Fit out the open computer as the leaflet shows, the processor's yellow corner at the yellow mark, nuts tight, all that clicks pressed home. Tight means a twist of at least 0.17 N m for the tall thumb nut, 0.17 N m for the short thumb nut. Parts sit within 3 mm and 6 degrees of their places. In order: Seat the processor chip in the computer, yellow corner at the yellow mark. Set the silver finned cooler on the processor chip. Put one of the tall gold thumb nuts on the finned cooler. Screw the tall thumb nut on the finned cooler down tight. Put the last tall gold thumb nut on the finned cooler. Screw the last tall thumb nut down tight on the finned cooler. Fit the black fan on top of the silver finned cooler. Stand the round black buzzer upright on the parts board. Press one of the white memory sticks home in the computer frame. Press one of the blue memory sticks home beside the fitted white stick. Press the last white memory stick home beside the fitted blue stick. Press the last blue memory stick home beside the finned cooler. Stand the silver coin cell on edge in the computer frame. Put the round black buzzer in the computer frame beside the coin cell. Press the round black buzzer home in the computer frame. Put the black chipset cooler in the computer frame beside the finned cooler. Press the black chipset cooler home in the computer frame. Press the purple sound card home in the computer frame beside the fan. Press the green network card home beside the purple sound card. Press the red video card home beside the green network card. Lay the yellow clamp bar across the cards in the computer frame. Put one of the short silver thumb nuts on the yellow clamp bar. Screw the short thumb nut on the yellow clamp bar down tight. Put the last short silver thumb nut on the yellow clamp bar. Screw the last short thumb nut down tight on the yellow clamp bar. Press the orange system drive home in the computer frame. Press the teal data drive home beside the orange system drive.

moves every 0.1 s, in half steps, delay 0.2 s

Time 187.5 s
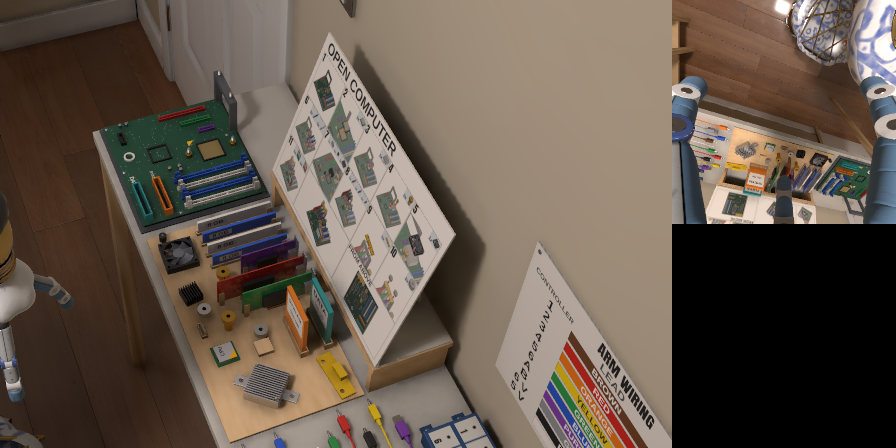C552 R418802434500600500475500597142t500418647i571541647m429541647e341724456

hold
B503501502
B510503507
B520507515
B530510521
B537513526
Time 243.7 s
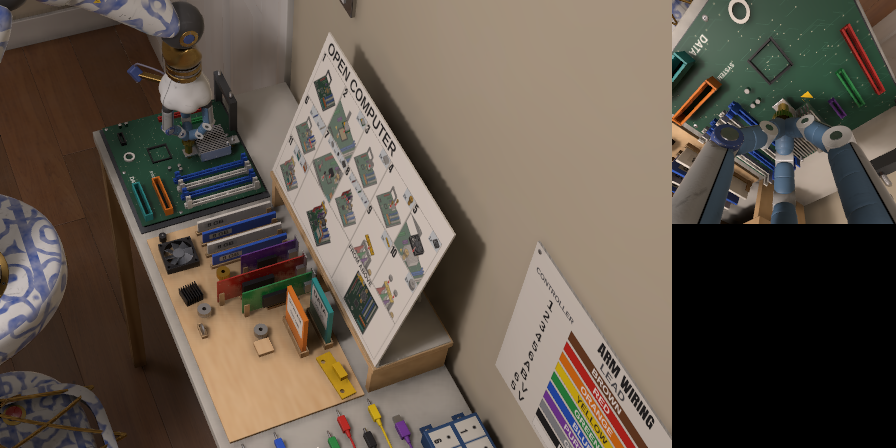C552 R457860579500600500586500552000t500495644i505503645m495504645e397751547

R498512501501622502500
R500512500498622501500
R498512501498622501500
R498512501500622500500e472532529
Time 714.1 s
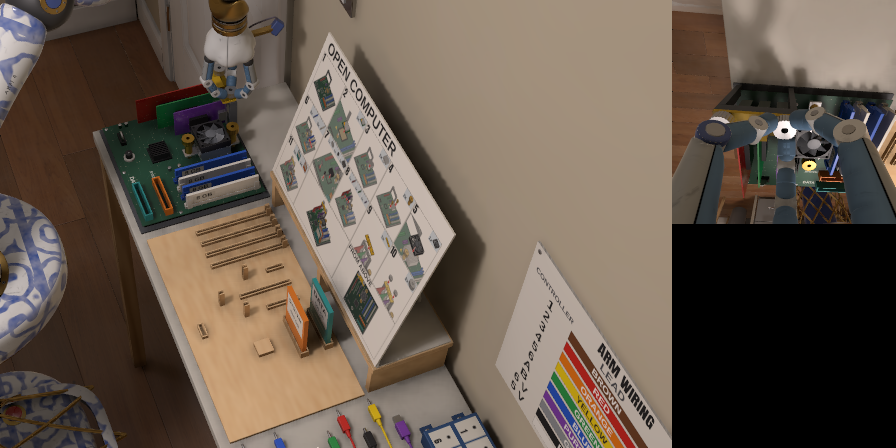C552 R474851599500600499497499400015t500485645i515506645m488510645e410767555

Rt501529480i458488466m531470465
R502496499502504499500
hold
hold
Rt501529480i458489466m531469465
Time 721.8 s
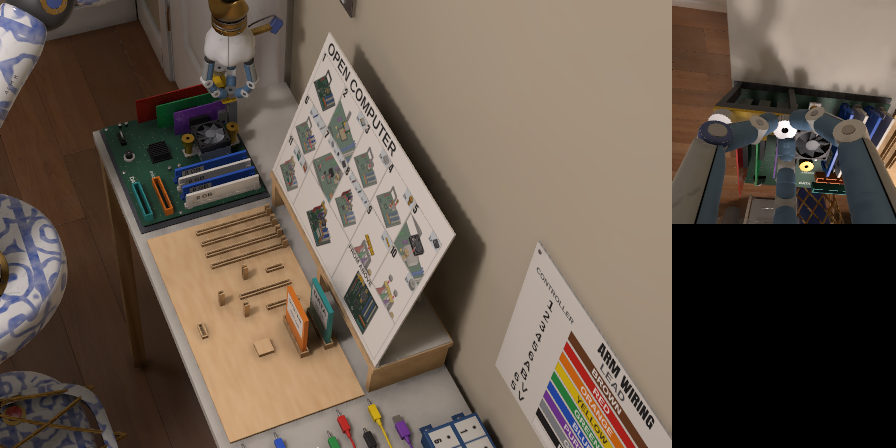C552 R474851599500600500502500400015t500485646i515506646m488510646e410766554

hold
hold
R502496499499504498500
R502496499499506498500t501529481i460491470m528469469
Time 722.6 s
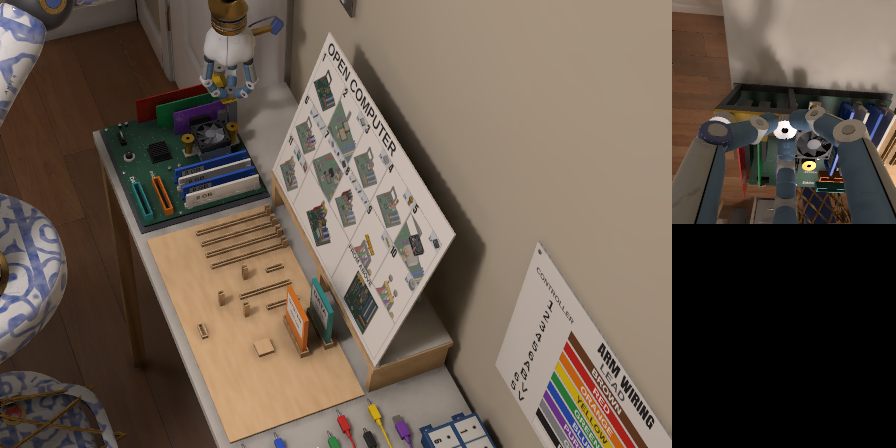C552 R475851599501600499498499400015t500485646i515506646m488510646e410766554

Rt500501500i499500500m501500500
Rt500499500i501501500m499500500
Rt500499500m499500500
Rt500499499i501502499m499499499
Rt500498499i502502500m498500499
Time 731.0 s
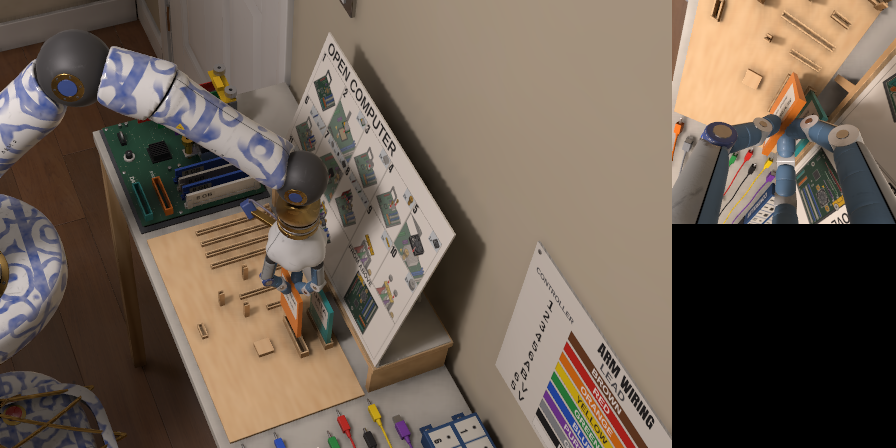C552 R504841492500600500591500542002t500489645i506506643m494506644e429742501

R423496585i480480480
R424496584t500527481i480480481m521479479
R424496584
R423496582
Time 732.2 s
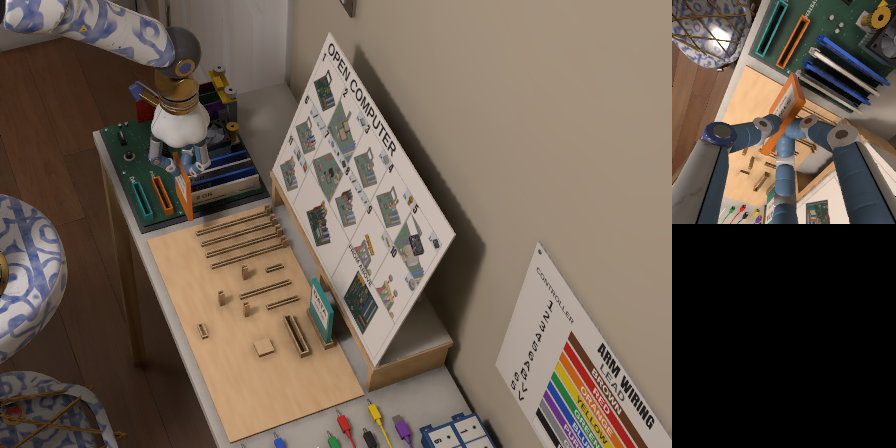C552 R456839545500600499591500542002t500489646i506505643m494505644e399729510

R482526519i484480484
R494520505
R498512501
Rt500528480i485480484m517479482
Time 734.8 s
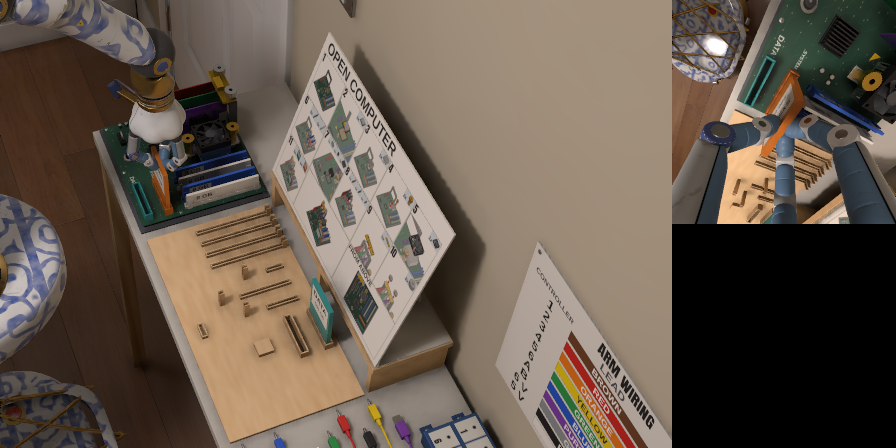C552 R449851553500600501591499542002t500489644i505506643m495506643e402732517

Ri471480470
R503520500
R503514500
R503506500
R503500500
R503496500
R503494500
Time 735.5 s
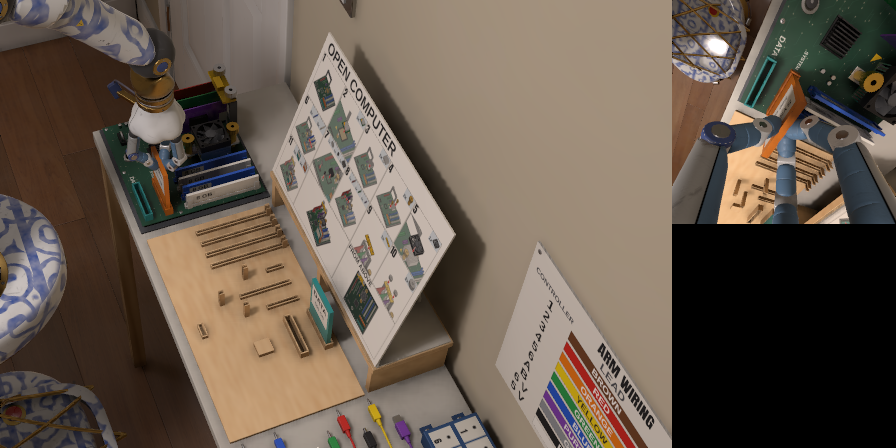C552 R449851553500600500591500542002t500490644i505506643m495506643e402732517

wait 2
R500496500t500517491i483489487m517488487
R498498501500500500500t500500499i499500500m501500500
Rt500499500i501500500m499500500
Rt500498500i501500500m499500500
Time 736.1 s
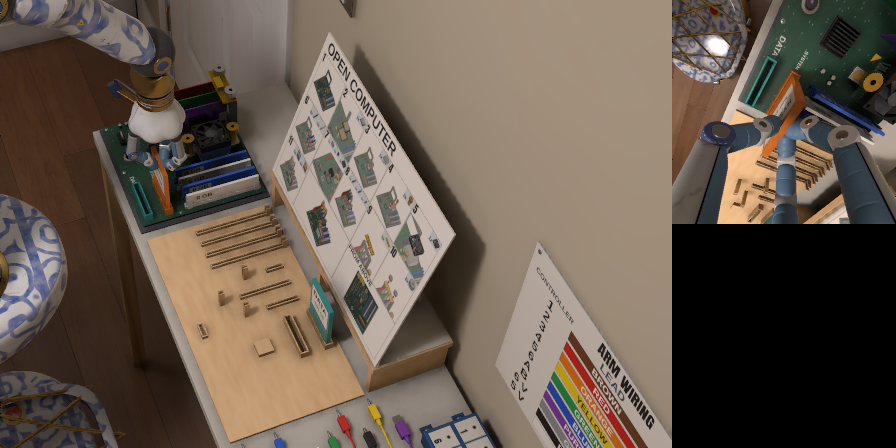C552 R449850553500600500591500542003t500489645i505507643m494506644e402732516

Ri501500499m499500499
hold
R499496498t500500499
R499482498
R503464497
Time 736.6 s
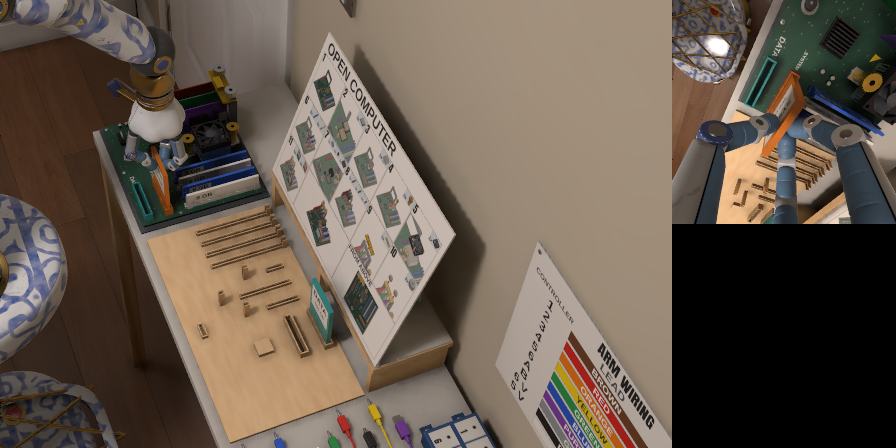C552 R449850553500600500591500542008t500486645i507508643m492508644e402732516

R514438488m501499499
R530420474t500496501i506502501m494502501
R552434453t500495502i508502503m492502502
R573458437t500495502i508502503m492502503
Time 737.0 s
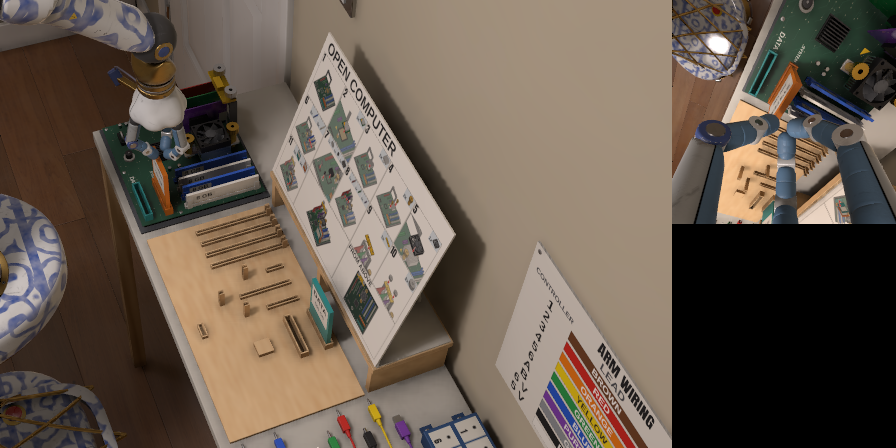C552 R452838550500600501591500542009t500486644i508508643m492508643e398729510

R583480428t500496501i506501502m494502502
R585492424e534510502
R586498423499500498500i502501501
R588498424
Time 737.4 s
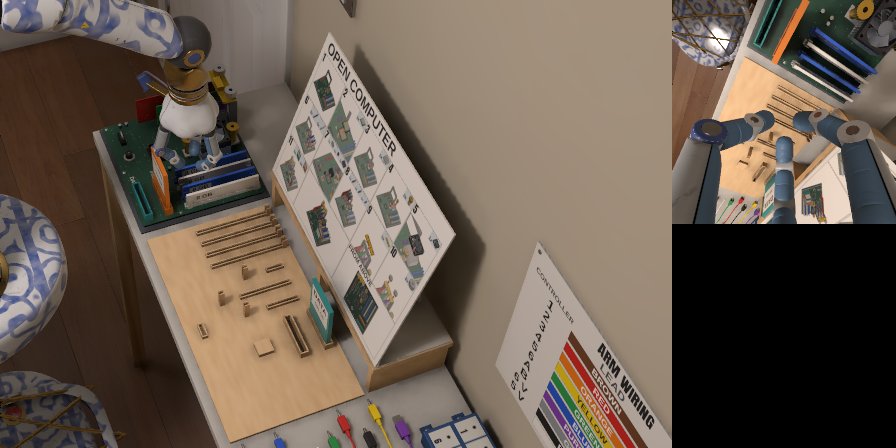C552 R468832536499600501591500542023t500480646i516510646m483510646e403730508

R586498423
R586498423
R586498423
R586498423
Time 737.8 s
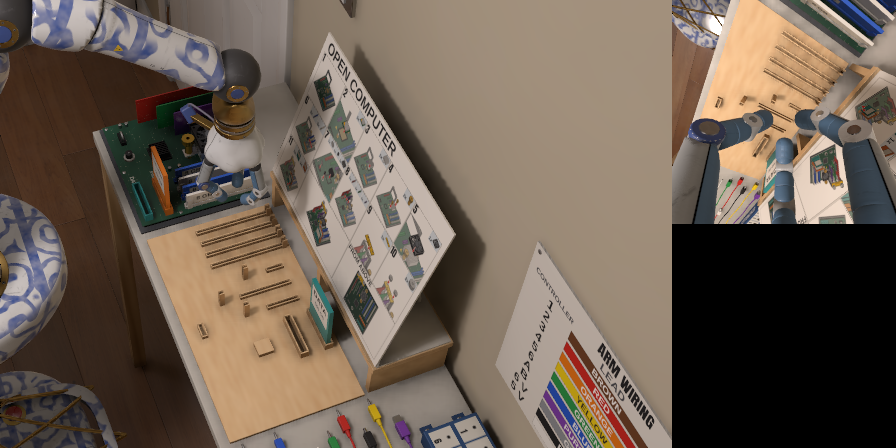C552 R487832519499600500591501542025t500480646i517510647m483511646e414734507

R585498424
R585500424
R583508425
R579520429
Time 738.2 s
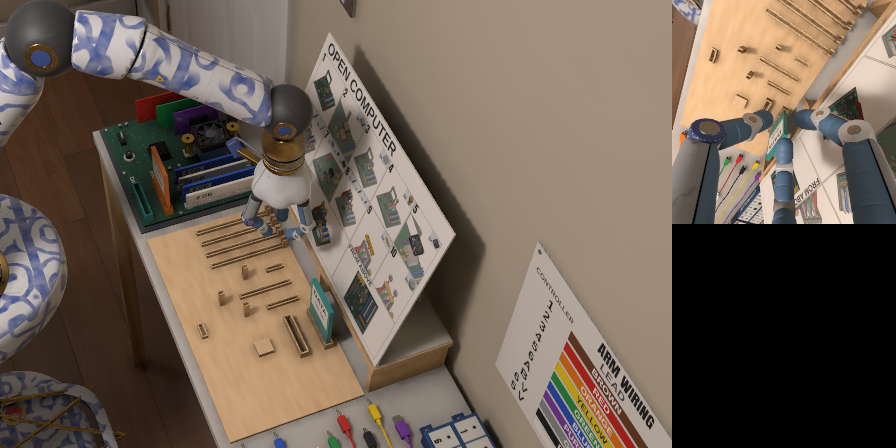C552 R505831503499600500591501542025t500480646i517510647m483511646e428742504

R562540446
R541556465
R520554483
R506544495
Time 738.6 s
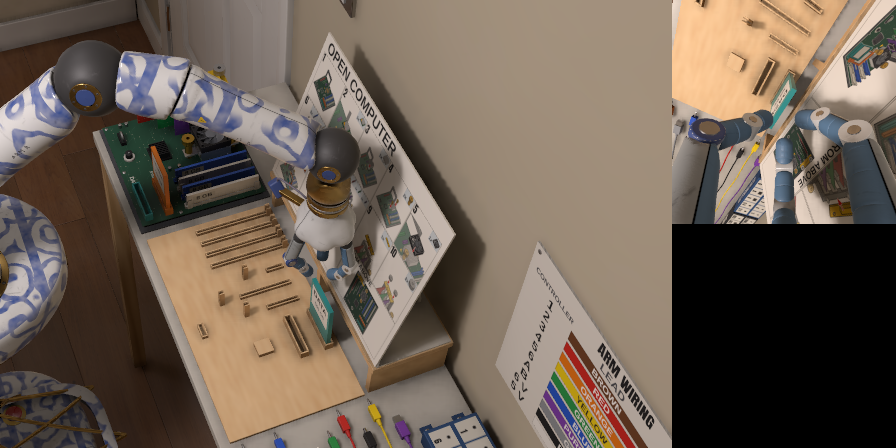C552 R518839491499600500591501542025t500480646i517510647m483511646e441753499

R501526502
R501514502
hold
hold
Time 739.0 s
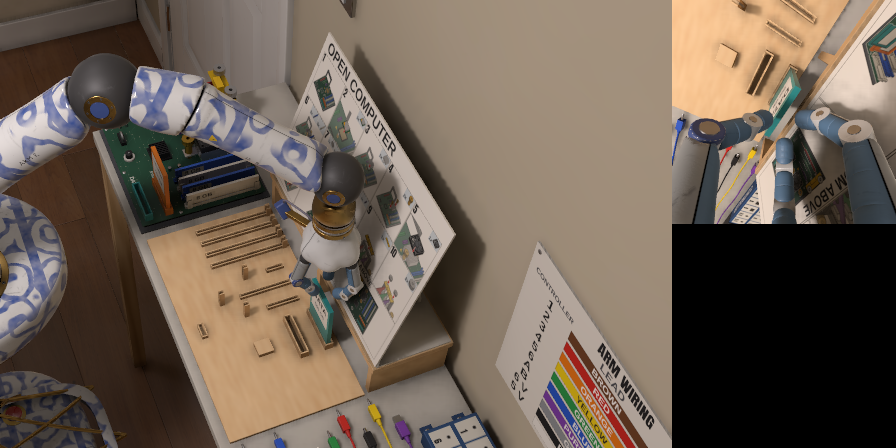C552 R519845490500600500591500542025t500480646i517510647m483511646e443755499

hold
R498512501
R498524501
R498526501498500501500
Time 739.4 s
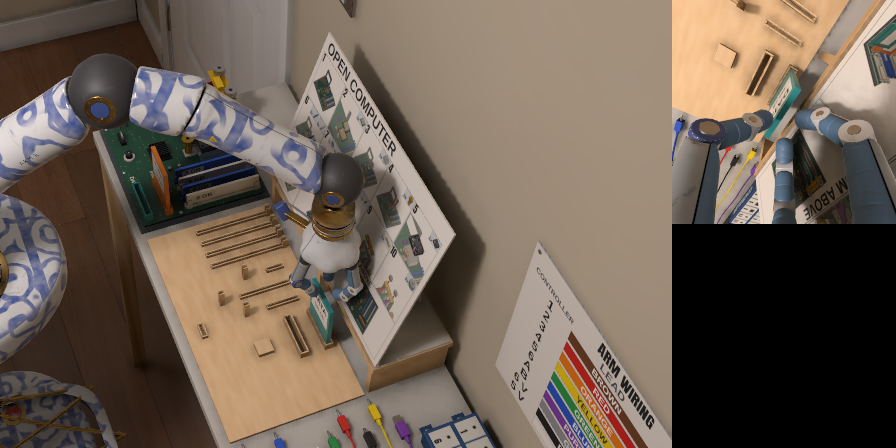C552 R519847490500600500591500542025t500480646i517510647m483511646e443755499

R497522500
R500516500
R500510500
hold
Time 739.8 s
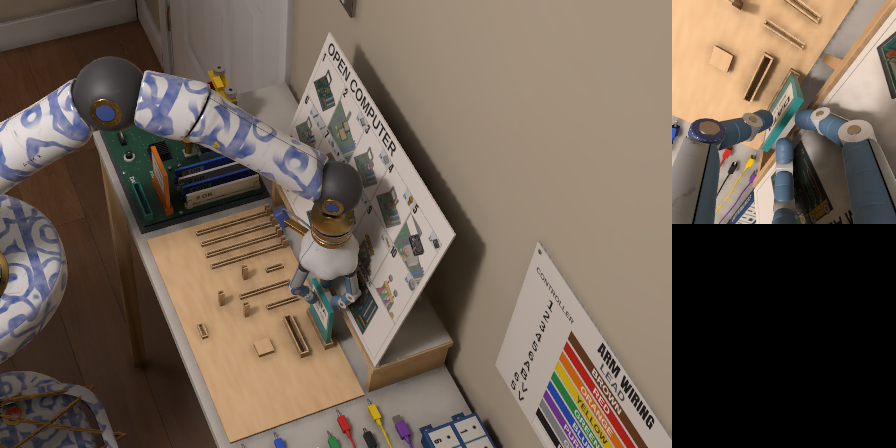C552 R519851490499600499591501542025t500480646i517510647m483511646e445757500

hold
Rt500502501i498498500m501499501
Rt500507501i496497500m506496501
Rt500509500i496497500m506496500
Rt500506500i495497500
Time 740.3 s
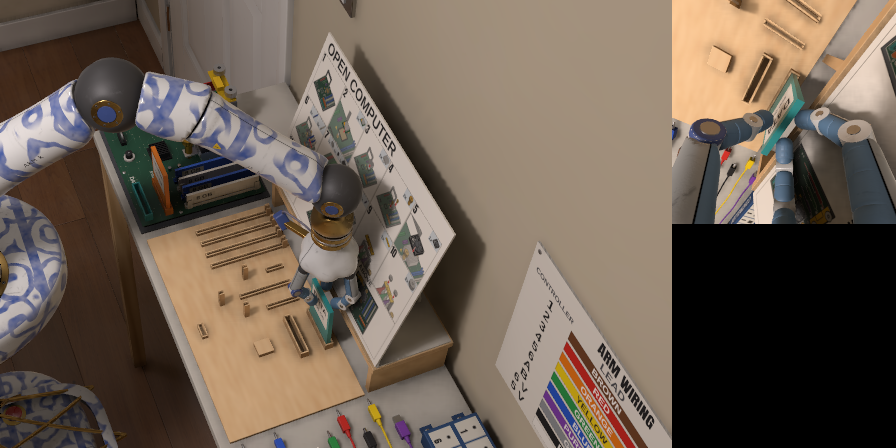C552 R519852490499600499591501542022t500482647i516509647m484510647e445757500

Rt500504500i495497500m504497500
Rt500505497i493496496m507495496
Rt500516490i481489487m520488486
Rt500524484i474484478m528483477
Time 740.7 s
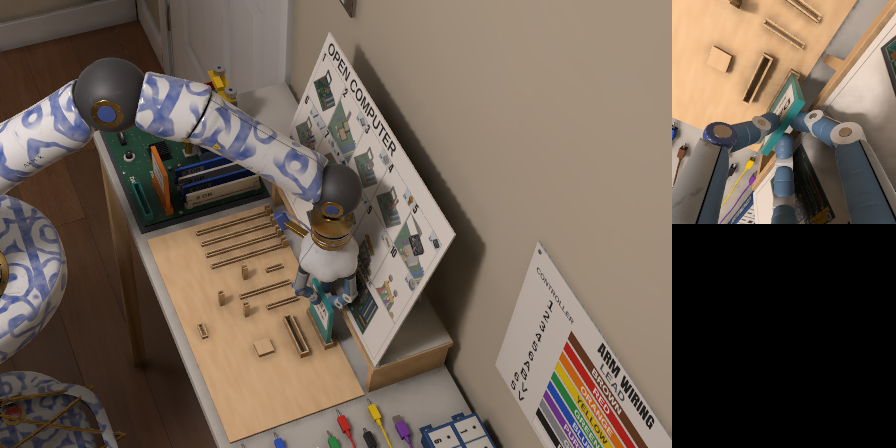C552 R519852490499600499591501542011t500487647i512507647m489507647e445757500

Rt500521487i481486485m521485483
Rt500525484i479484482m522483481
Rt500526482i478482479m523481478
Rt500527482i477482479
Ri478481479
R500496500t500527481m523480477
R500482500
R500462500
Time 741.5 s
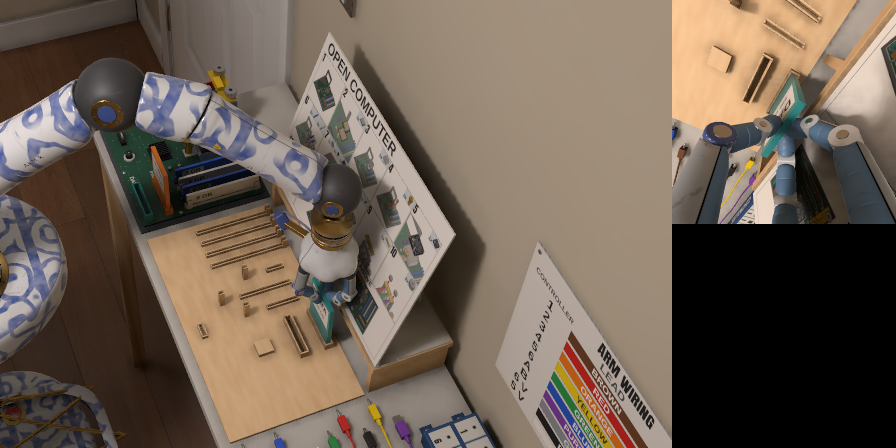C552 R519852490499600499591501542002t500489645i506506643m495506644e445757500

R496432501
R488410508i479480480m522479478
R467408526
R444422543e437444522
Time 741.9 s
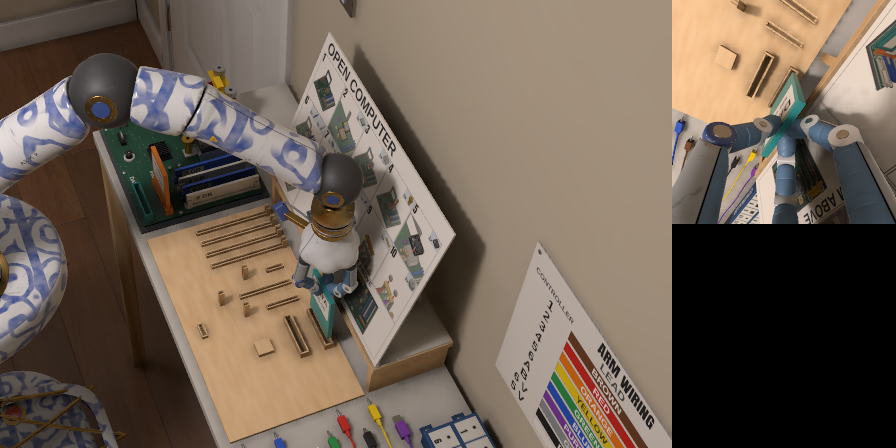C552 R518842491499600499591501542002t500489645i506506643m495506644e440752499

R425448557
R413472565
R410484567i480480480m521479479
R407488570
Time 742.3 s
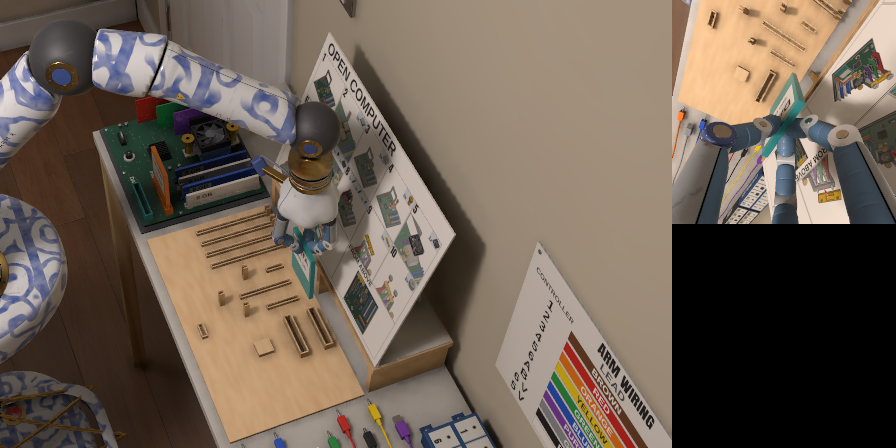C552 R506828500500600499591500542002t500489645i506506643m495506644e425740504

R407490570
R407490570i481480481m520478479
R407490570
R407490570
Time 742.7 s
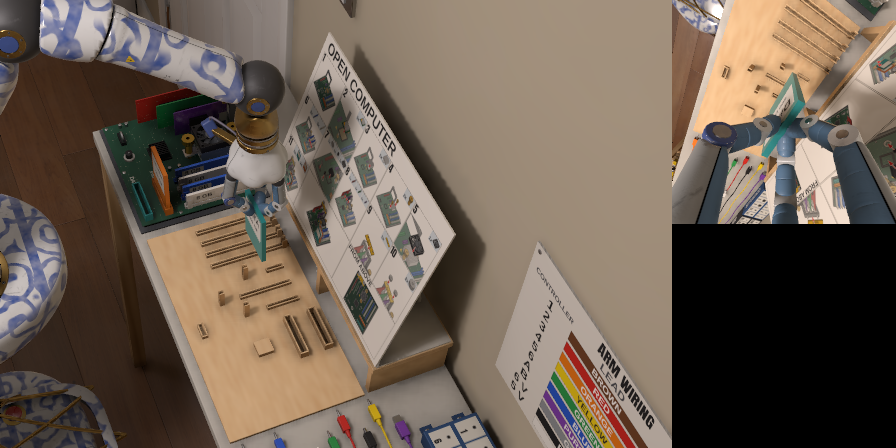C552 R486825515500600499591500541002t500489645i506506643m495506644e409731505

R409490569500500500500i482479482m519478480
R409488569
R409488569
R409492569
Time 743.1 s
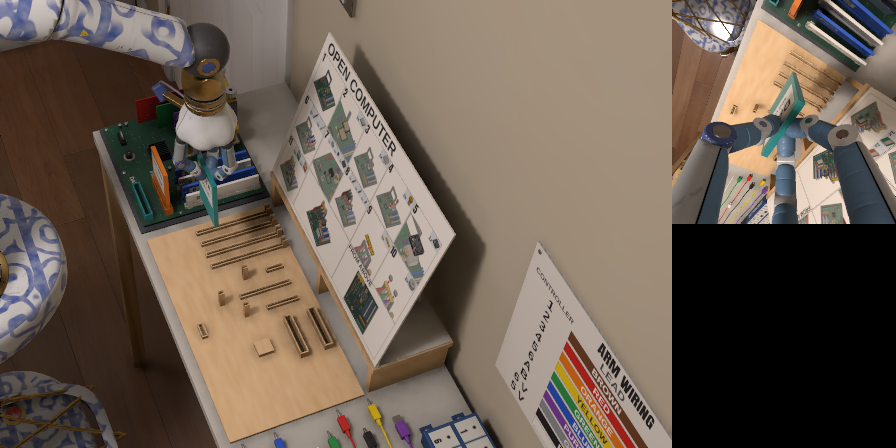C552 R467823530501600499591499542002t500489645i506505643m495506644e396726501

R410504567
R418518561t500528480i484479483m518478481
R440540547
R462562530
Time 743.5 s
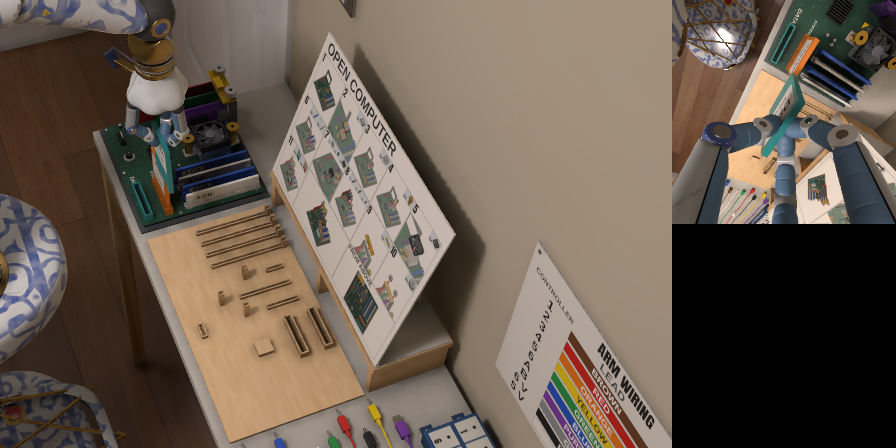C552 R448823544501600499591499542002t500489645i506505643m495505644e389725499

R481576514m517477482
R491576505
R498560501i485479484m516477482
R503542500
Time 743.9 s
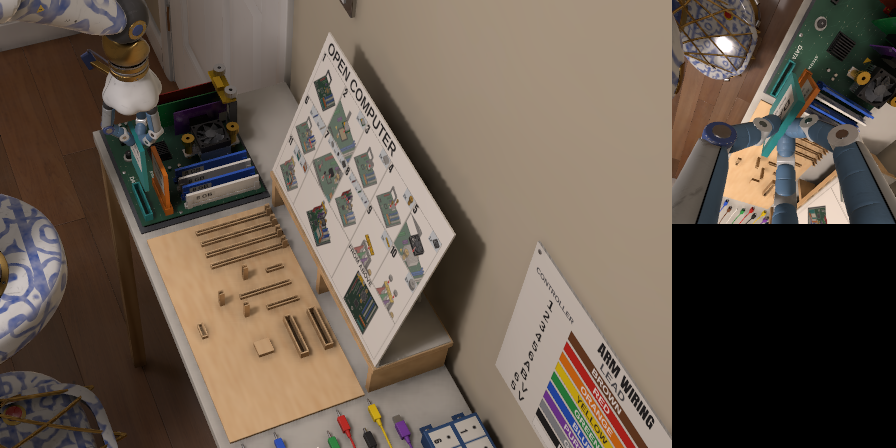C552 R441836550501600499591500542002t500489645i506505643m495505644e392727506

R502526499i486479485m515477483
R499512498
R500504500i487479486m514477484
R500500500
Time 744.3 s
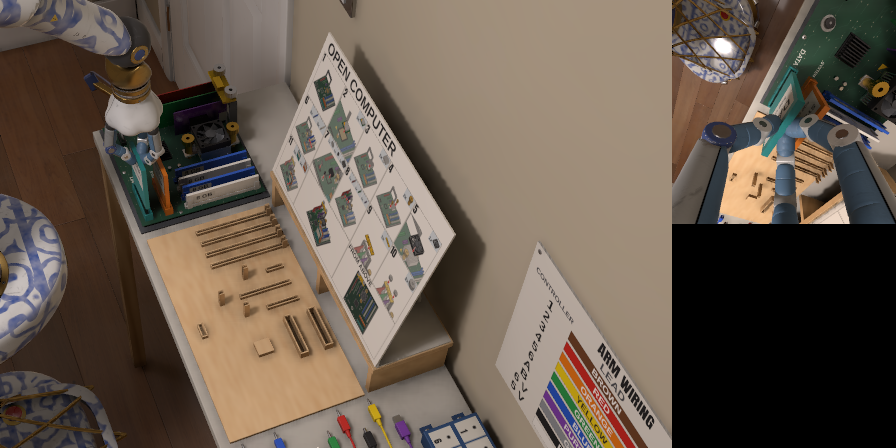C552 R441845550500600499591500541002t500489645i506505643m495505644e395728509

hold
Rt500528480i489479486m513477484
Ri489479487m512477485
hold
R500500500
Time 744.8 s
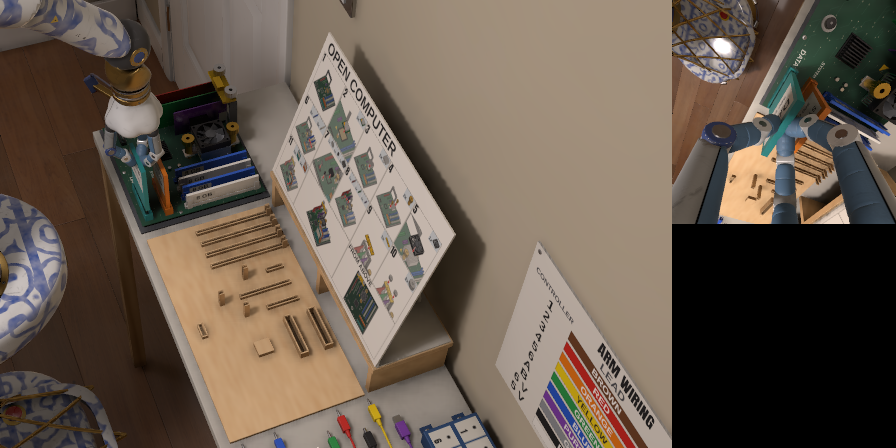C552 R441845550500600499591500542002t500488645i507505644m495505644e395728509

R502508499500502500500
R502516499501504502500
R502522499
R500522500
R500516500
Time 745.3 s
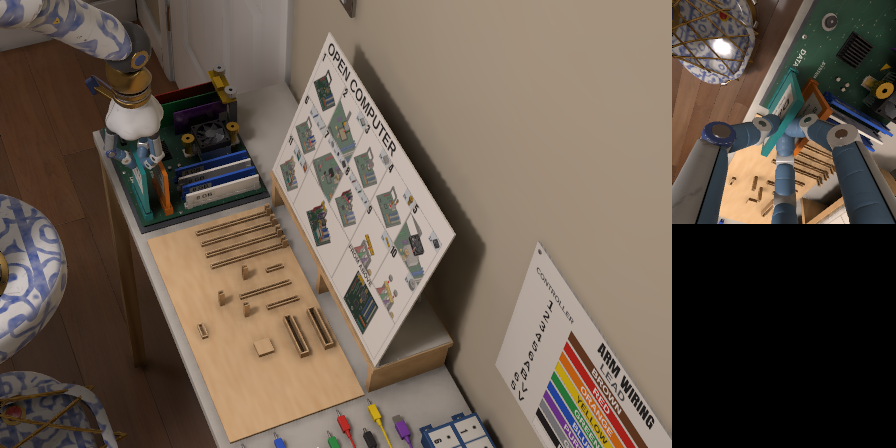C552 R441847550500600500592500540002t500488645i506505644m495505644e397729511

R500510500
Ri490479488m511478486
hold
R500502500
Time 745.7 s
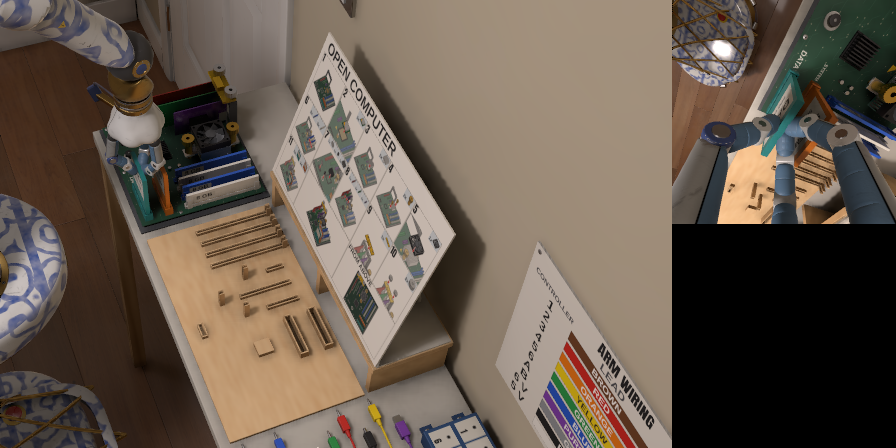C552 R441850550500600500592500540002t500488646i507504644m495505644e398729512

hold
R500504500
R500510500
R500518500
R500522500
R500524500t500526483i475485477m525484476
Rt500528482i473484475m527483474
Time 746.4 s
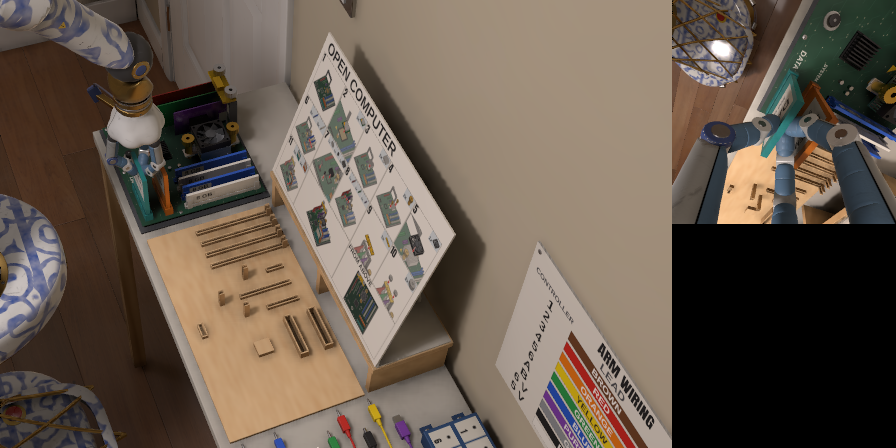C552 R441851550500600500592500540002t500488645i507504644m495504644e398730513

R500522500t500529480i472483472m529482471
Rt500530479i471481470m530480469
Ri470480469m530479468
hold
R503512500
R503506500
R501500502
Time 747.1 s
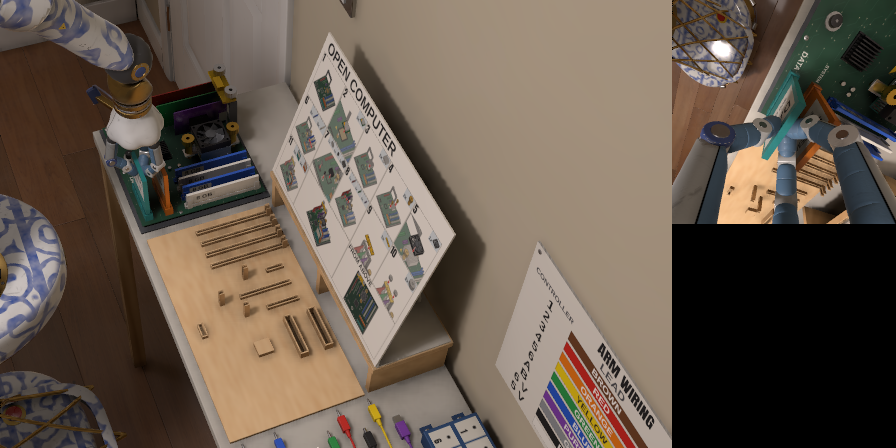C552 R441851550500600500592500540001t500490644i505506643m496506643e398730513

R501496502
R503494500
hold
hold
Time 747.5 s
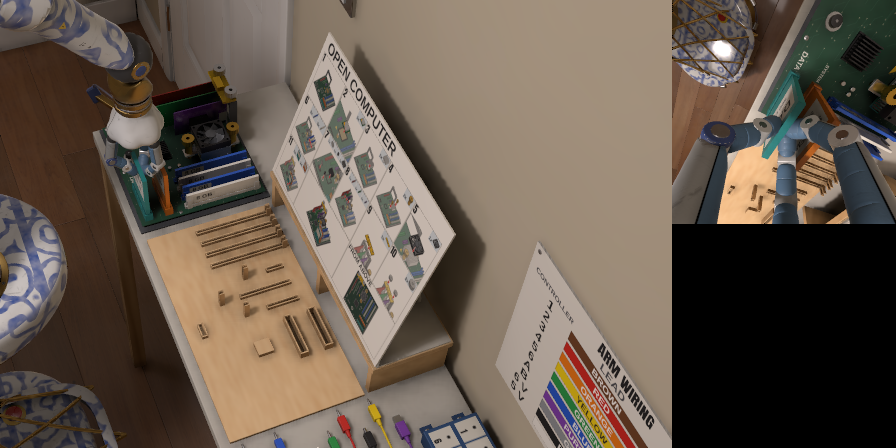C552 R441851550500600500592500540002t500489644i505506643m496506643e398730512

R500498500t500517491i483489487m517488486
R498498501t500500499i499500500m501500500
Rt500499500i501500500m499500500
Rt500498500i501500500m499500500
Ri501500499m499500499
hold
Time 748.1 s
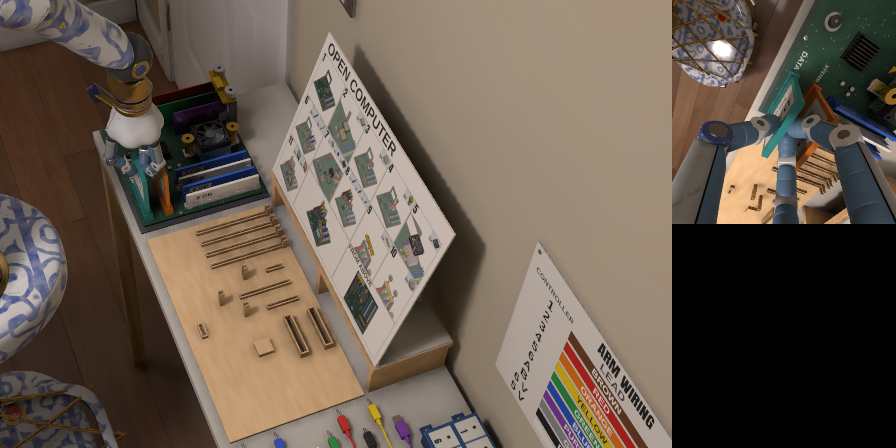C552 R441851550500600500592500540008t500486645i508508644m493508644e398729512

R500498500t500500499
R500486500
R499470498t500498500i501500500m499500500
R494448490t500489501i511504502m488505502
R489432481t500483501i517508502m482508502
R485428473t500484501i518508502m482508502
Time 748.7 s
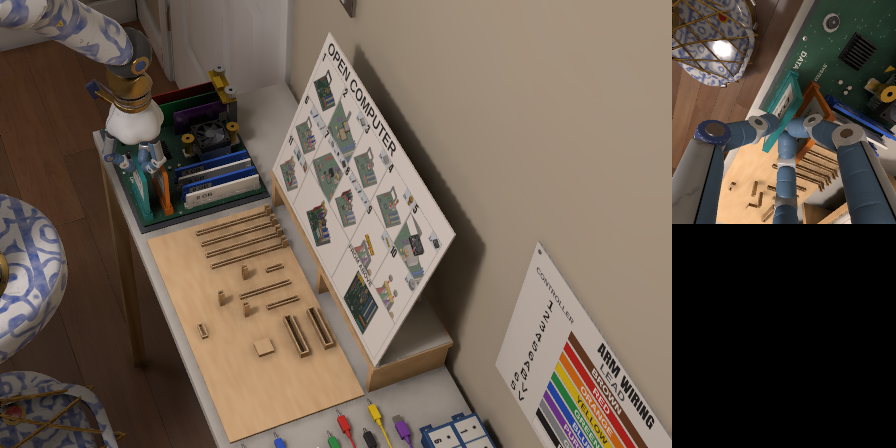C552 R440846550500600500592500540009t500485644i508508643m492508644e395727508

R482434470t500491501m487505501
R483450475t500496501i507503501
R490468482
R495482491
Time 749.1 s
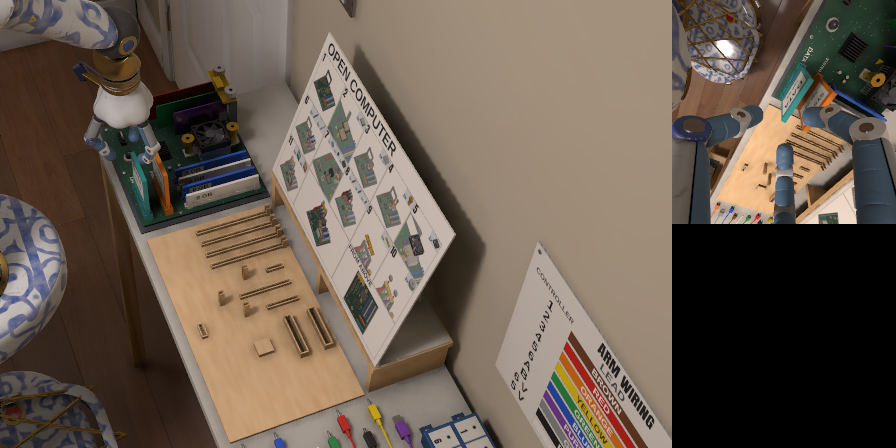C552 R437832544500600501592500540046t500468646i526515646m474516646e386724496

R498490494
hold
hold
hold
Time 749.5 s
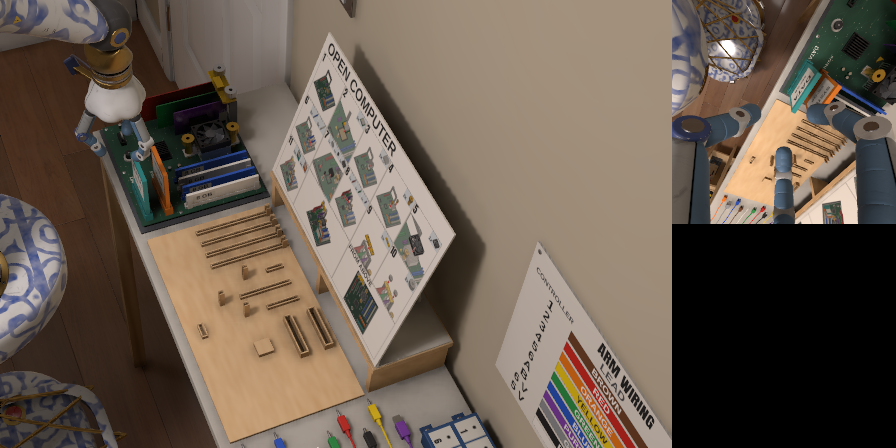C552 R436828542500600500592500540049t500467646i528516646m472516646e384724494

hold
hold
hold
hold
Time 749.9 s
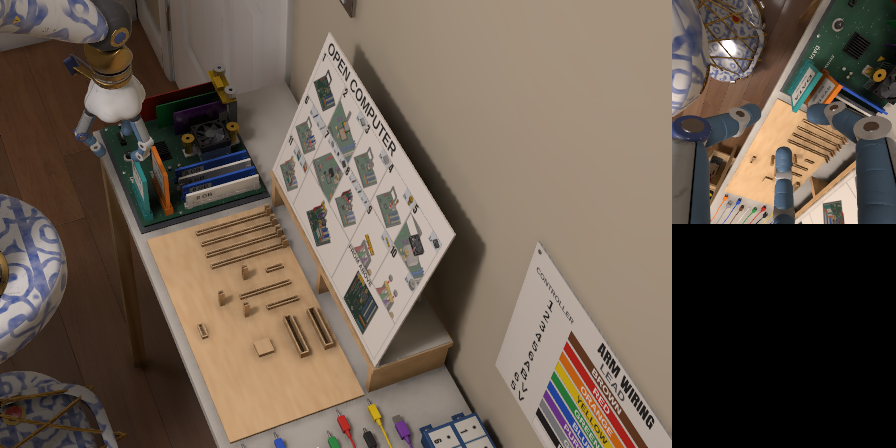C552 R436828542500600500592500540049t500467646i528516646m472516646e384724494

hold
hold
hold
hold
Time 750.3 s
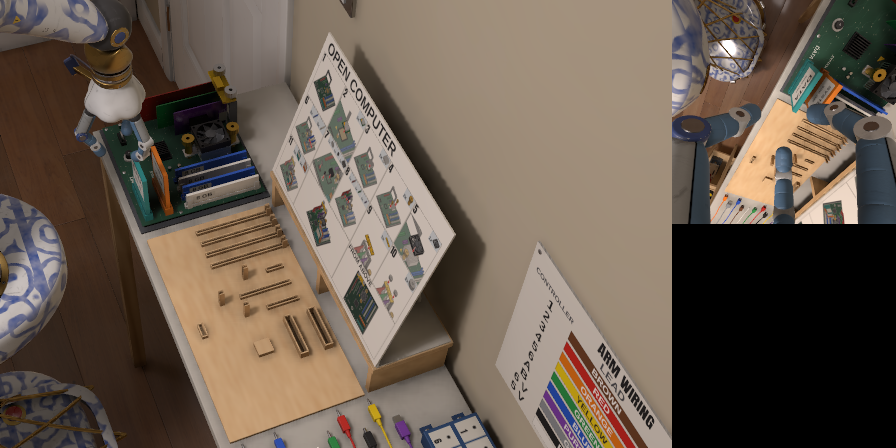C552 R436828542500600500592500540049t500467646i528516646m472516646e384724494

hold
hold
hold
hold
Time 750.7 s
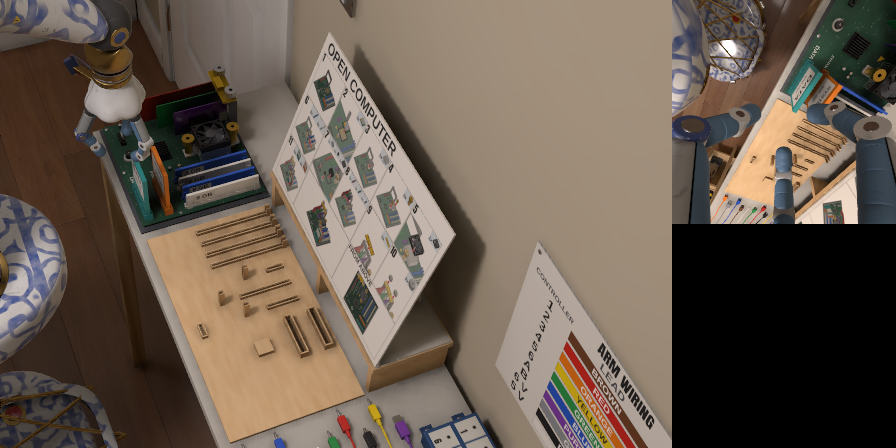C552 R436828542500600500592500540049t500467646i528516646m472516646e384724494

done
